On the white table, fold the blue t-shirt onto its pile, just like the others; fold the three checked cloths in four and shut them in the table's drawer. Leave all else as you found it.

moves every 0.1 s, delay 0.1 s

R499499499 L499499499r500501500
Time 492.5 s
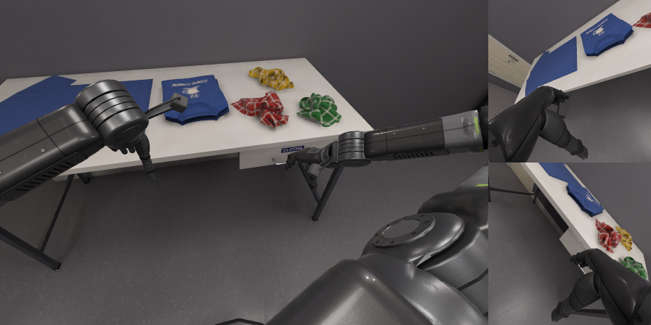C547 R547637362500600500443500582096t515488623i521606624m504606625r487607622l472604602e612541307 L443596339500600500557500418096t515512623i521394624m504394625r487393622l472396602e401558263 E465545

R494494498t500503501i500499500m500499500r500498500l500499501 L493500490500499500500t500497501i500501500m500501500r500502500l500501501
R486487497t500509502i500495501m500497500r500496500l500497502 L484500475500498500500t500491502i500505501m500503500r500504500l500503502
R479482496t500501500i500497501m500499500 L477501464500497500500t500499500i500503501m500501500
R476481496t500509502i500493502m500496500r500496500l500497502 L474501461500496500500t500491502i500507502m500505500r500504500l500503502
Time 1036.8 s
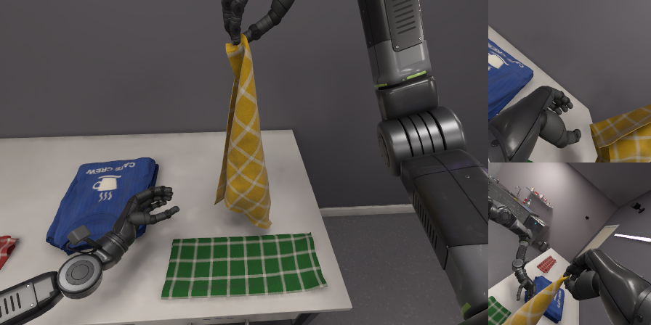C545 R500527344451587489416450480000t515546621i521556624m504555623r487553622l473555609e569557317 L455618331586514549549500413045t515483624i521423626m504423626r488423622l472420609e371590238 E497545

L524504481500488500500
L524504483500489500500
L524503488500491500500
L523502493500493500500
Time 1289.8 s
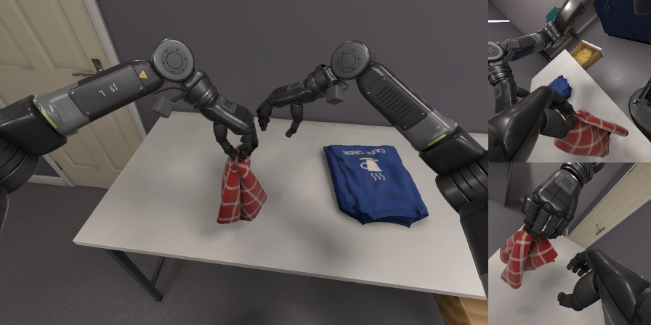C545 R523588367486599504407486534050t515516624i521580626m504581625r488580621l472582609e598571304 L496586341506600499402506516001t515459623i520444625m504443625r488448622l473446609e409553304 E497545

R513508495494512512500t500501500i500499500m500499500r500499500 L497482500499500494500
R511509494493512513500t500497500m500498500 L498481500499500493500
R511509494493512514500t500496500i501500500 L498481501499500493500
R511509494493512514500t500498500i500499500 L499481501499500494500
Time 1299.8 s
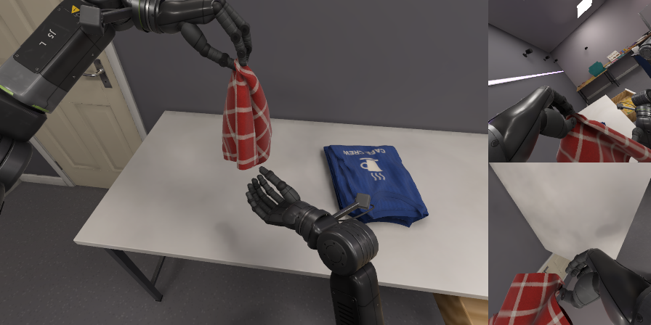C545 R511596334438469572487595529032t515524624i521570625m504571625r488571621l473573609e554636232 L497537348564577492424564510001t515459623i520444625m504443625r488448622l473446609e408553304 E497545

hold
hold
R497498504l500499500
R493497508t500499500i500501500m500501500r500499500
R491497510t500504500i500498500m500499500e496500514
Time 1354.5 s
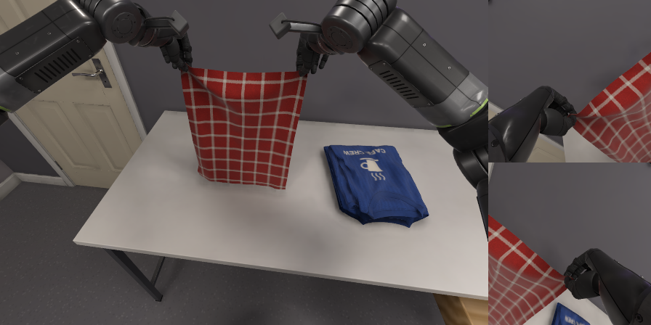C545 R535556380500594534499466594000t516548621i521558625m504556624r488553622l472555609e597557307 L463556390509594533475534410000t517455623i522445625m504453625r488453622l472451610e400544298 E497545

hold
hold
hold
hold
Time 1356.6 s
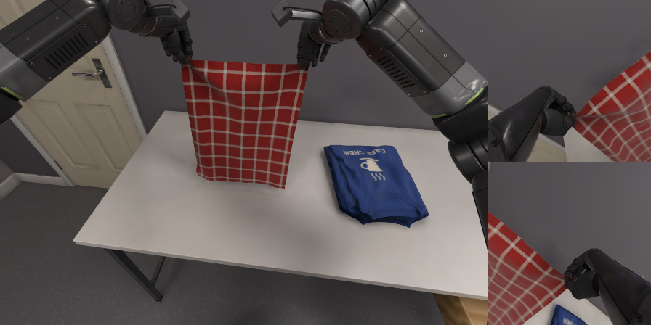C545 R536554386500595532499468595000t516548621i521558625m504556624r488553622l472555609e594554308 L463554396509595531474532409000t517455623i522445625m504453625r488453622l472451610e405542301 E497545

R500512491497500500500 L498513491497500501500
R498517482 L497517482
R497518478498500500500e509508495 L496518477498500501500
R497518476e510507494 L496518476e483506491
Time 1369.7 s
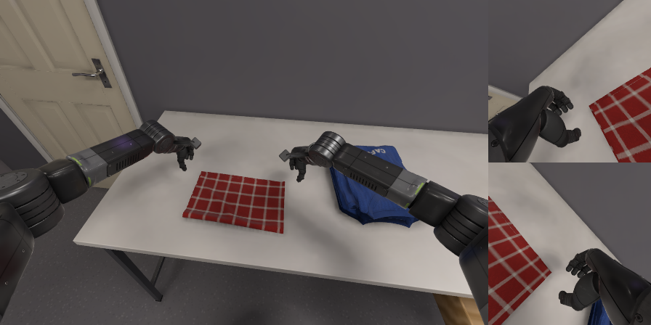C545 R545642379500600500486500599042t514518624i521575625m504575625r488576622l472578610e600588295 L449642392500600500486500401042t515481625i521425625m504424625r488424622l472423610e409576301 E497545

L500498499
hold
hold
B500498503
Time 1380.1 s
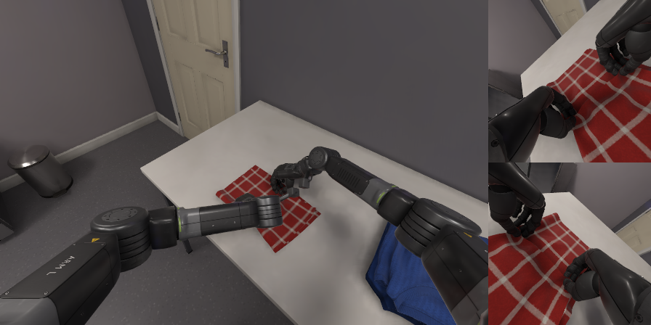C545 R533663375496600494415500553000t516543622i521557625m504558624r488554622l472556610e587595299 L506663349506600504553500415001t516457622i521443625m505440625r488445622l472443609e443599299 E497545

Rm500497500 Li499508497r500501500
Lt501490496m500505498
Li500508497r500501500l500501500
Rt501509497i500493498m500497499l500499500
R500499499 L499500499
R500495499i500492498r500499500 L499495498
R499490498i500492497m500497499 L499490498
R498485499t501510496m500497499r500499500l500499500 L499487499e498493504
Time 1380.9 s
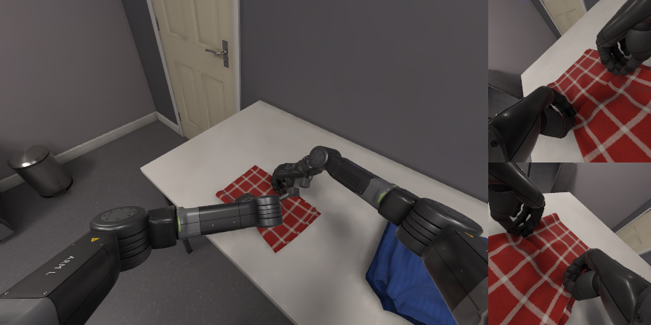C545 R534662375496600494416500554000t516543622i521557625m504556624r488553622l472555610e588595299 L506662348506600503553500415000t516457622i521443625m505442624r488446622l472445609e443599298 E497545

R498484499i500492497r500499500 L499485500e498492505
R500484499 L499485499e498493504
R499486499 L499486499i499508497e499495503
R499485499 L500485499e499494503
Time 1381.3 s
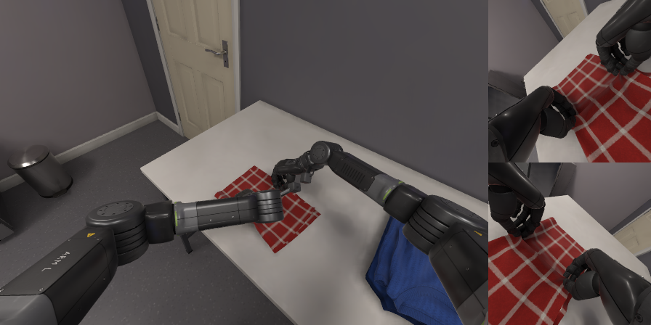C545 R534657375496600494416500554000t516544622i521557625m504555624r488552622l472554610e590593299 L506657348506600503553500415000t516457622i521443625m505444624r488446622l472445609e442597300 E497545

R499486499 L499486499
R500485499 L499486499
R499486499 L499487499
R499490499 L499490499
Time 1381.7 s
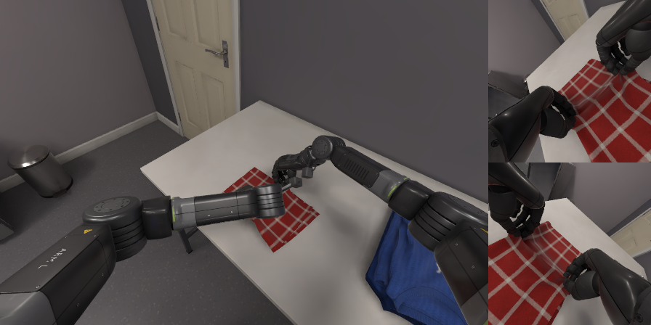C545 R533651375496600494415500553000t516544622i522557625m504555624r488552622l472554610e592591299 L506651348506600503553500415000t516457622i521443625m505444624r488446622l472445609e441595301 E497545

hold
hold
hold
R500502498
R501504497
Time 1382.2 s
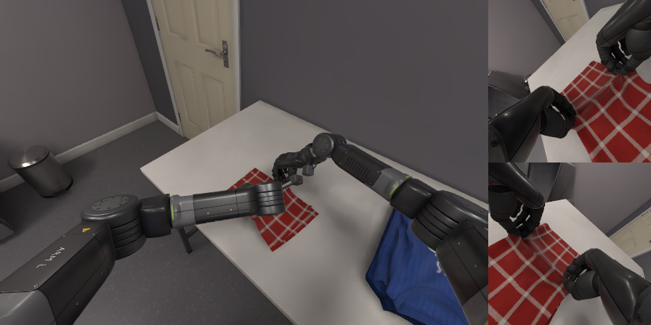C545 R533650375496600494416500553000t516544622i522557625m504555624r488552622l472554610e592590299 L506650348506600503553500415000t516457622i521443625m505444624r488446622l472445609e441594301 E497545

R501506497
R501506497
R501506497
R501505497
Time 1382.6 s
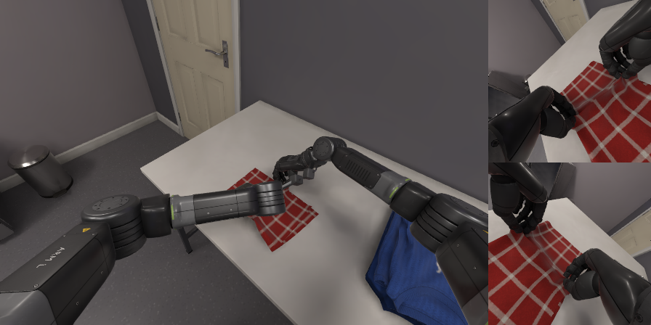C545 R534653374496600494415500553000t516544622i522557625m504555624r488552622l472554610e592591299 L506650348506600503553500415000t516457622i521443625m505444624r488446622l472445609e441594301 E497545

hold
R500500498
Re501496502
hold
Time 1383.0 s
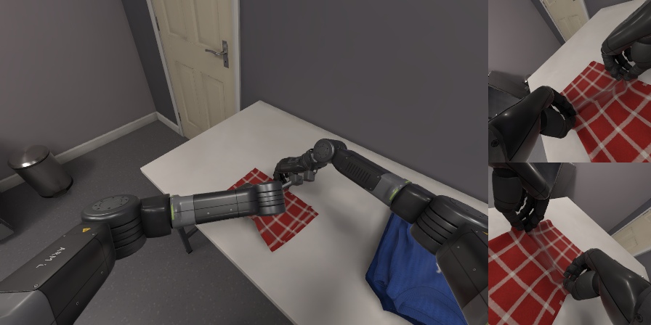C545 R535654374496600494416500553000t516544622i522557625m504555624r488552622l472554610e593592298 L506650348506600503553500415000t516457622i521443625m505444624r488446622l472445609e441594301 E497545

hold
hold
R499500499t500508497
R499501499t500507498i499493498m500499500
R499501499t500503499i499495498m500501500r500502500l500501500
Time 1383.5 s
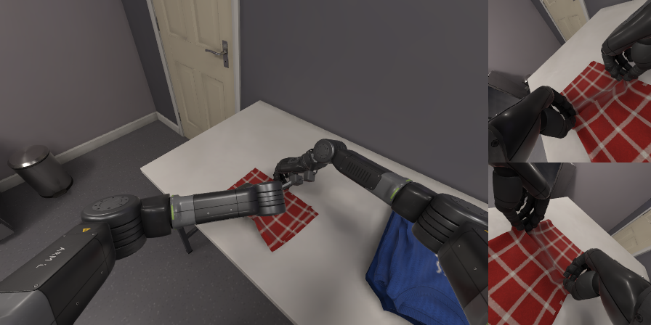C545 R535655374496600494415500553000t516544622i522557625m504555624r488552622l472554610e593591298 L506650348506600503553500415000t516457622i521443625m505444624r488446622l472445609e441594301 E497545

R499501500t499496501i499500500m500503501r500506500l500505500
R498501500t499489502i500504500m500506501r500508500l500507500
R498501499t499490502i500503500m500504501
R498501499t500490501i500506500m500506500r500507500l500507500
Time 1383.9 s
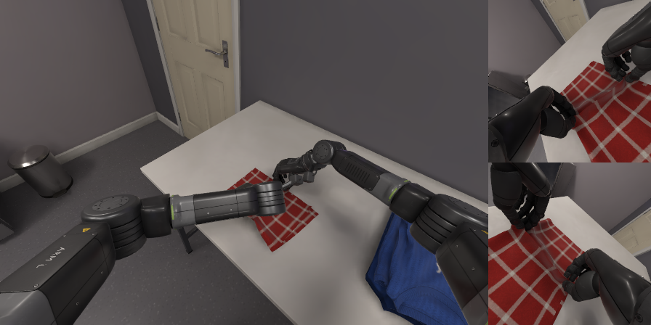C545 R534655374496600494416500554007t515537624i521559625m504559625r488559622l472560610e592591298 L506650348506600503553500415000t516457622i521443625m505444624r488446622l472445609e441594301 E497545

R499501499t500496500i500502500m500502500r500503500l501504500
R499501499t500494500i500506500m500506500r500506500l501507500
R499501499t500497500i500503500m500503500r500503500l500503500
R498502499t500495500i500506500m500506500r500505500l500506500
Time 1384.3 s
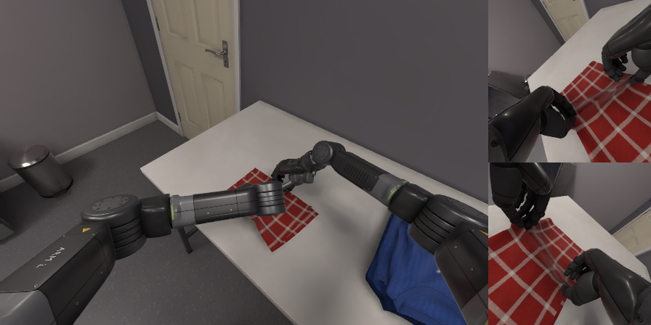C545 R534656374496600494416500554020t515529624i521564625m504565625r488565622l473567610e592592298 L506650348506600503553500415000t516457622i521443625m505444624r488446622l472445609e441594301 E497545

R498502499t500497500i500503500m500503500l500503500
R498503500t500495500i500505500m500505500r500505500l500505500
R499503500t500497500i500502500m500502500r500503500l500503500
R498503499t500495500i500505500m500505500r500505500l500505500
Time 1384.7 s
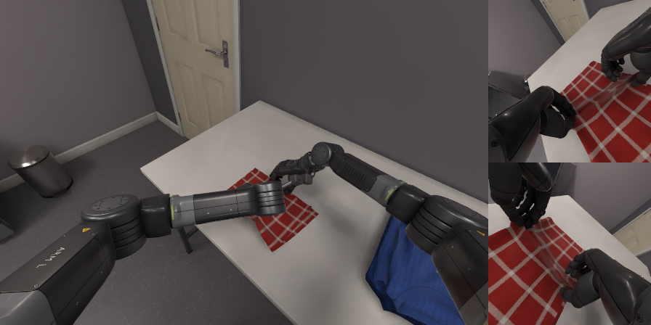C545 R534658374496600494415500553030t515524624i521570625m504570625r488570622l472572610e591592299 L506650348506600503553500415000t516457622i521443625m505444624r488446622l472445609e441594301 E497545

R498503499t500497500i500503500m500503500r500503500l500503500
R498503500t500495500i500505500m500505500r500505500l500505500
R498503500i500502500m500502500r500502500l500502500
R498503499t500495500i500504500m500504500r500504500l500504500
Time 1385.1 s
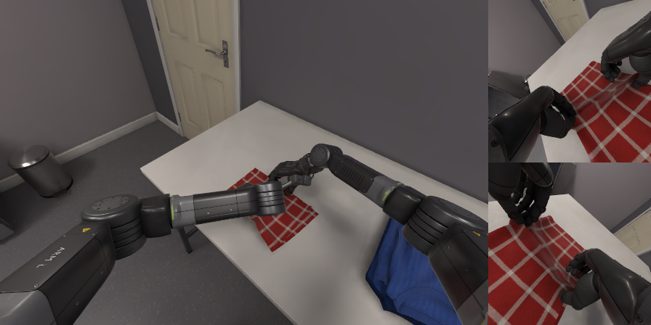C545 R534660375496600494416500554040t515520624i521575625m504575625r488575622l472577610e590593299 L506650348506600503553500415000t516457622i521443625m505444624r488446622l472445609e441594301 E497545

R498504499t500497500r500502500
R499504500r500502500
R499504500t500499500i500501500m500501500r500501500
R499504499r500501500
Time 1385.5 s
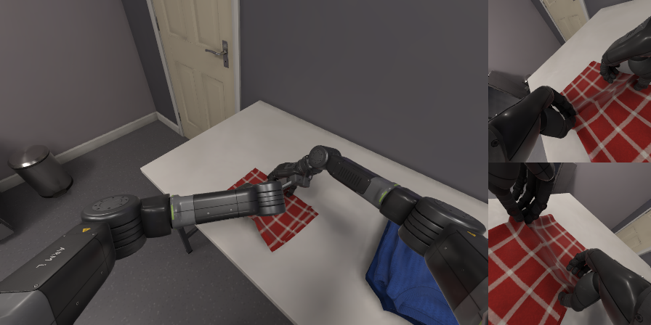C545 R533662375496600494416500553046t515516624i521578625m504578625r488578622l472580610e588594299 L506650348506600503553500415000t516457622i521443625m505444624r488446622l472445609e441594301 E497545

R498504499
hold
Rm500502501
hold
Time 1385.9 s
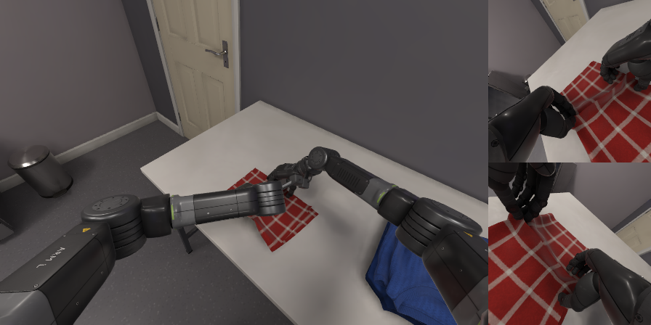C545 R533663375496600495416499553047t515515624i521578625m504577625r488578622l472580610e587595299 L506650348506600503553500415000t516457622i521443625m505444624r488446622l472445609e441594302 E497545

hold
Rm500503501
Rt501500500
hold
Rt501497500i500503500m500507501r500503500l500503500
Rt501496501
Rm500507501
hold
Rt500495500i500503500m500507501r500503500l500503500
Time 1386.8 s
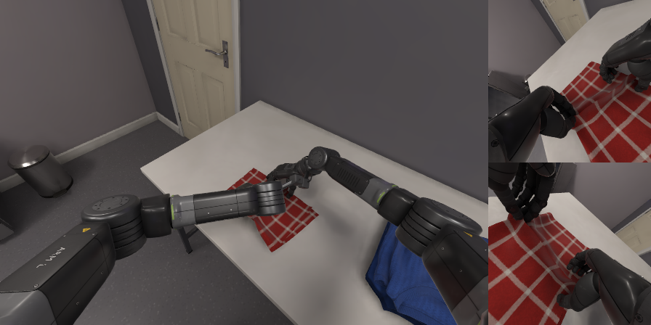C545 R533663375496600495416499554054t516512625i521581625m504582625r488581622l472583610e587595299 L506650348506600503553500415000t516457622i521443625m505444624r488446622l472445609e441594302 E497545

Rt500494500m500507501
hold
Ri500501500r500501500
Rt500495499i500504500m500506500r500503500l500503499
Rr500503500
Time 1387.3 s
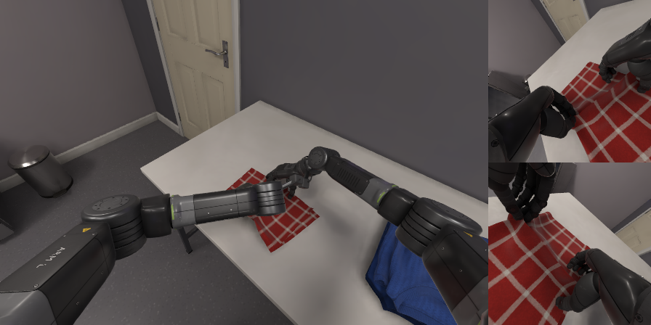C545 R533663375496600495416499553063t516507625i521583625m504587625r487584622l472586610e587595299 L506650348506600503553500415000t516457622i521443625m505444624r488446622l472445609e441594302 E497545

Rt499493499i500505500m500508500r500505500l501502500
R500501498r500504500
Rt499494500i500505500m499508501r500506500l500503499
R500501498r500504500l500505498
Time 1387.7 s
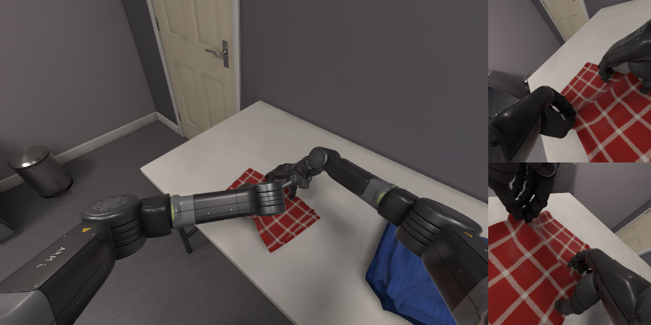C545 R533663375496600495416499553075t515501624i521589625m504593625r487589622l473589609e587595299 L506650348506600503553500415000t516457622i521443625m505444624r488446622l472445609e441594302 E497545

Rt500496500i500505500m499507500r500505500l499507497
Rt501500500m500505500
R500501498t500499500i500505500m500507500r500505500l499507497
hold
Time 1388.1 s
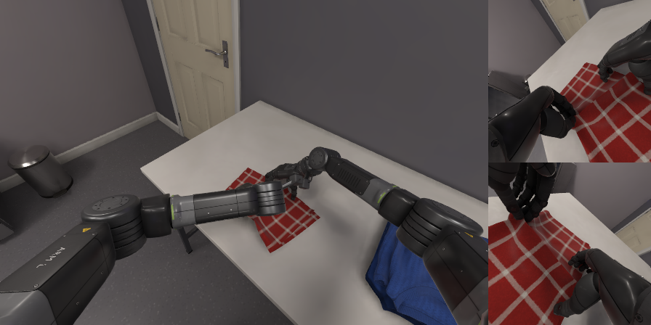C545 R533663375495600495416499553085t515497624i521594625m504599625r487595622l473593608e588595299 L506650348506600503553500415000t516457622i521443625m505444624r488446622l472445609e441594302 E497545

Rm500504500
R499501498t500499500m500501500
Rt500496500i500503500m500503500r500503500l500504498
Rt501495500
hold
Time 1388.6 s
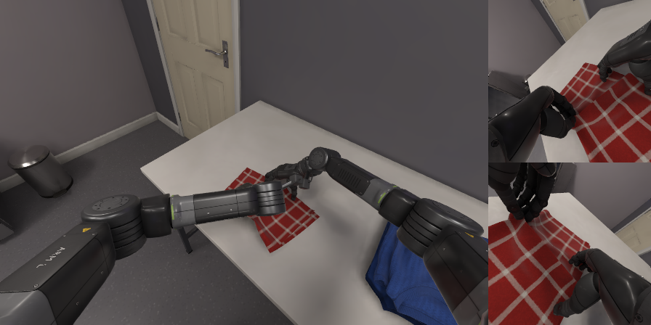C545 R533663375496600495416499554091t515495624i521599625m504602625r487599622l473597606e588595299 L506650348506600503553500415000t516457622i521443625m505444624r488446622l472445609e441594302 E497545

Rm501502500
Rt500496499i500502500m501504500r500503500l499504498
Rt500496498
hold
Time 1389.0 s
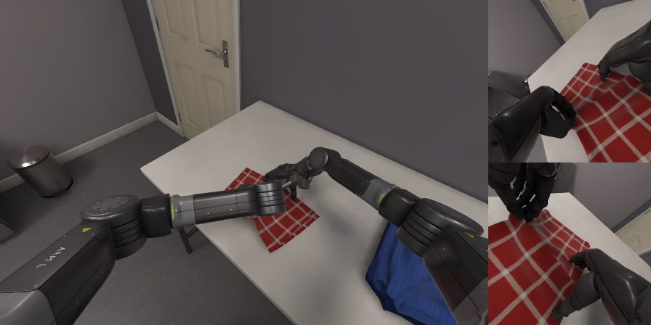C545 R533663375496600495416499554096t515490624i521603625m504605625r487603622l472600605e588595299 L506650348506600503553500415000t516457622i521443625m505444624r488446622l472445609e441594302 E497545

hold
Ri500503499m499504500r500503500l500503498
Rt500500501
hold
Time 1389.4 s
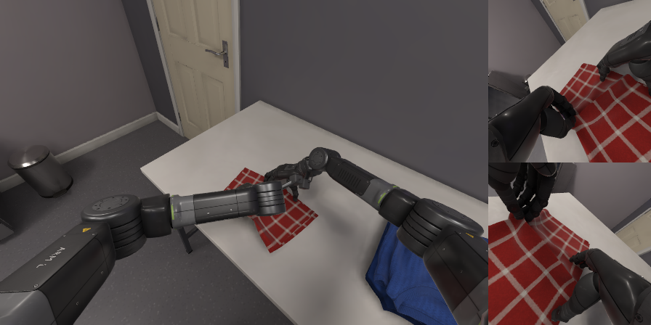C545 R533663375496600495416499554096t515488622i521605625m504608625r487606622l472602603e588595299 L506650348506600503553500415000t516457622i521443625m505444624r488446622l472445609e441594302 E497545

R500500498
Rm500499500
hold
R499500498m500498501
Rm500497501
hold
Rm500496501
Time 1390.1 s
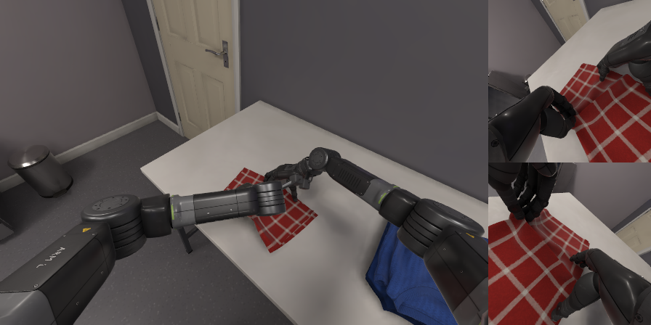C545 R533663375496600495416499554096t515488623i521606624m504608625r487607622l473602604e588595299 L506650348506600503553500415000t516457622i521443625m505444624r488446622l472445609e441594301 E497545

hold
Rm500495501
hold
hold
Rm500496500
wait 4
R501501497
R502500495m500498501
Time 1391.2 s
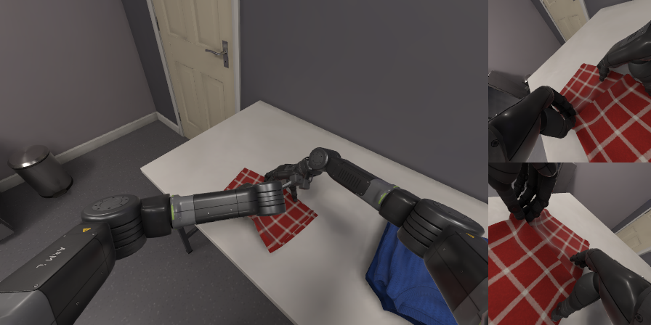C545 R533663375496600495415499553096t515488623i521606624m504606625r487607622l473602604e588595299 L506650348506600503553500415000t516457622i521443625m505444624r488446622l472445609e441594301 E497545

R503500493
R504501493
R504501493
R503501493
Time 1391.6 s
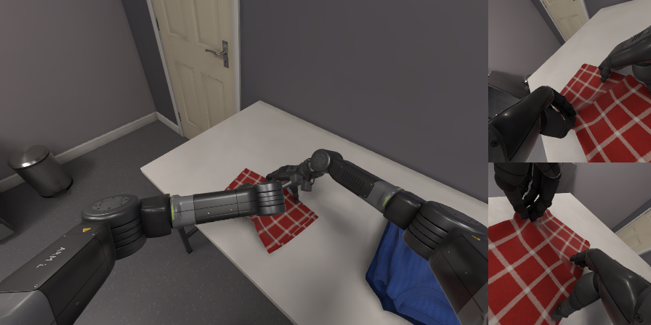C545 R534663373495600495416499553096t515488623i521606624m504606625r487607622l473602604e590595297 L506650348506600503553500415000t516457622i521443625m505444624r488446622l472445609e441594302 E497545

R503500494
R503500494t500501501i500498501m500497501r500498500l499501499
R503501495t500506502i500497501r500494500l500498501
R503501495t500514503i499493502m500495500r500494500
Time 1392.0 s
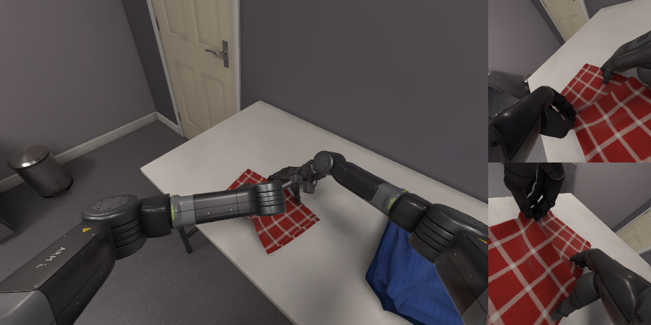C545 R536663371496600495416499554096t515489623i521605625m504606625r487605622l472601604e592595296 L506650348506600503553500415000t516457622i521443625m505444624r488446622l472445609e441594301 E497545

R503501496t500520504i499489503m500491501r500494500l500498501
R503501496
R503501496t500513502i500494501m500494500r500497500l499500500
R503502496m500496500
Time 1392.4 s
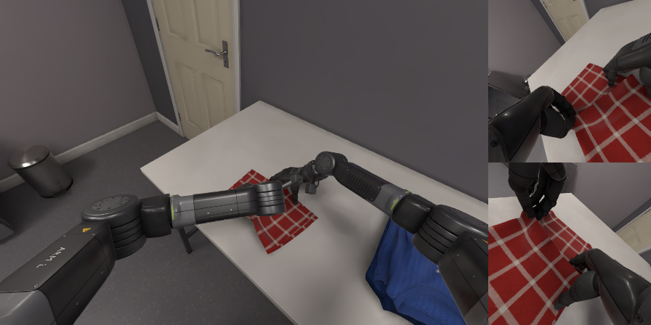C545 R537663370496600495416499554078t515504627i520594628m504600626r487598622l473597606e594595296 L506650349506600503553500415000t516457622i521443625m505444624r488446622l472445609e441594302 E497545

R502502497t500507500i500499500m500497500l499501500
R502502497t500506500i500498500m500497500r500498500l500501500
R502502497t500506500
R502502496m500497500r500498500l500499501
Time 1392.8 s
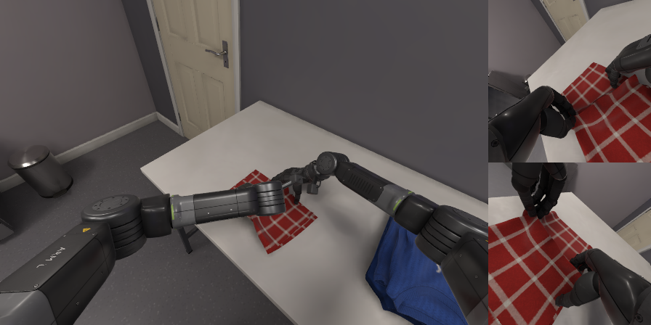C545 R538663370496600494416500554070t516509627i521591628m504596625r487596622l472596606e595595295 L506650349506600503553500415000t516457622i521443625m505444624r488446622l472445609e441594302 E497545

R502502496t500505499i500498499r500498500l500499501
R502502496m500498500
R502502496t500504499m500498500r500498500l500498501
R502502496t500505499i500497500m500495500r500496500l500498501
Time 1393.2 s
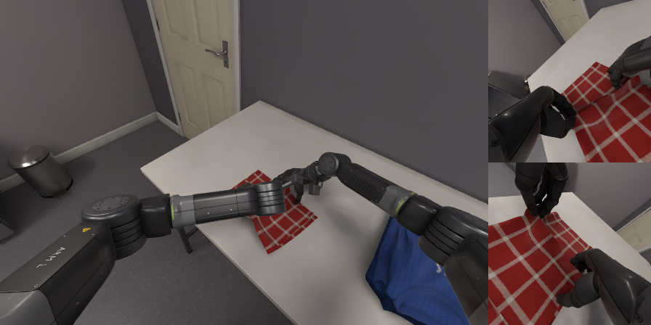C545 R539663369496600494415500553064t515513626i521588627m504595625r487594622l473593608e596595294 L506650348506600503553500415000t516457622i521443625m505444624r488446622l472445609e441594302 E497545

R503502496t501506499i500496500m500494500r500495500l500497501
Rt501506499i500495499m500494500r500495500l500496501
R501502497t501509498i500492499m500491500r500492500l500493501
Rt500507498i500493499m500491500r500490500l500491500
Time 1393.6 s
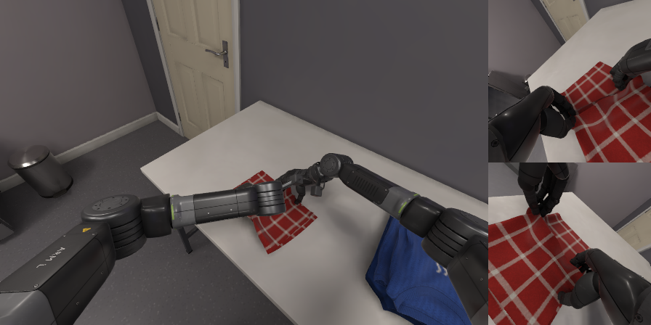C545 R540663368496600494416500554053t515518625i520583626m504589625r487588622l473589609e597595293 L506650348506600503553500415000t516457622i521443625m505444624r488446622l472445609e441594302 E497545

Rt500504499i500494499m500490500r500489500l500490500
Ri500496499m500492500r500490500l500491500
Rt500498500m500494500r500493500l500494500
Rm500496500r500495500l500496500
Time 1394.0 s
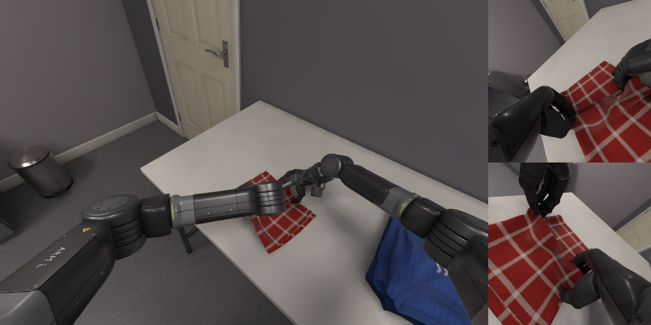C545 R540663368496600495416499554039t516523624i520575625m504579625r487575622l473576609e597595293 L506650348506600503553500415000t516457622i521443625m505444624r488446622l472445609e441594302 E497545

Rt500497500r500497500l500497500
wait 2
R499499499t500498501
R499498499i501501501r500501500l500502500
R498496499t500497501m500500501r500504500l500505500
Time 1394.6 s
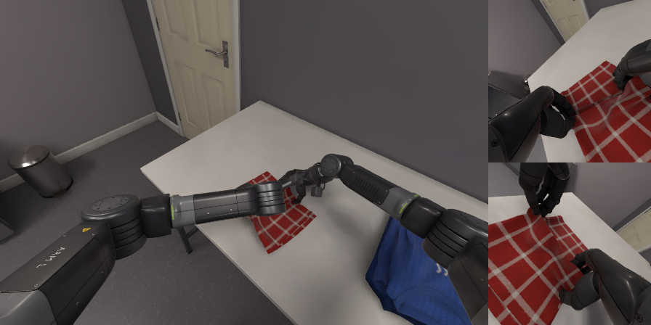C545 R540663368496600495416499554040t516521624i520575625m504576625r487571622l473573609e597595293 L506650348506600503553500415000t516457622i521443625m505444624r488446622l472445609e441594302 E497545

R497495499t499500500i500498500m500498500r500503500l500503500
R496494500t500505499m500499500r500498500l500498500
R496495500t501513498i500494499m500498499l500496500 L499499499
R497496500t501519496i500491498m500496499
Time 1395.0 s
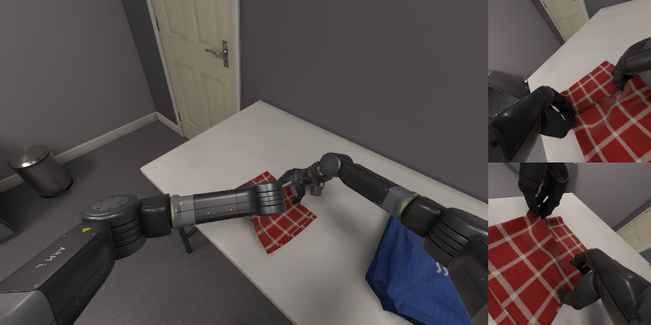C545 R539662368496600494416500553039t515520624i521574625m504575625r487573622l473575609e597595293 L506650348506600503553500415000t516457622i521443625m505444624r488446622l472445609e441594301 E497545

R497496500t499500501i500497501m500496501r500498500l500498500
R497496500t499494502i500500501m500497501
R496496500t499494502i500499501m500496501r500497500l500497500
R496496499i500499500m500499500r500496500l500495500
